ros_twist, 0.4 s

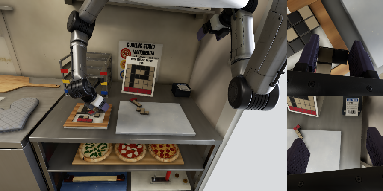R 364 36 471, 39 63 -67, 87 -49 5, 94. L -53 309 94, 62 12 -78, 20 -98 1, 49. Base. Camera -369 -271 516, 64 60 -47, 72 -69 9

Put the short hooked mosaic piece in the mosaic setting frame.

right_twist: {linear: {x: 0.000, y: 0.000, z: 0.000}, angular: {x: 0.00, y: 0.00, z: 0.00}}
right_gripper: {position: 0.094}
left_twist: {linear: {x: -0.152, y: 0.188, z: -0.043}, angular: {x: 0.02, y: 0.00, z: 1.29}}
left_gripper: {position: 0.038}
cmd_vel: {linear: {x: 0.000, y: 0.000}, angular: {z: 0.000}}
